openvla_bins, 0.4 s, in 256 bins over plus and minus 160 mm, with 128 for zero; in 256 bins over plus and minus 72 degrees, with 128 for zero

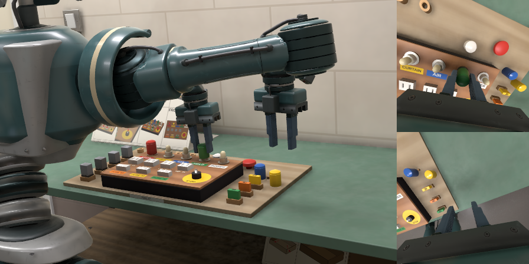R 187 23 1284, 9 96 25, 73 10 -68, 40. L 13 43 1553, 16 96 22, 87 -3 -49, 28. Base. Camera 530, -9 -96 -26

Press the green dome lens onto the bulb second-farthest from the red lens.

128 128 128 128 128 128 92 129 134 129 131 127 134 47 128 128 128
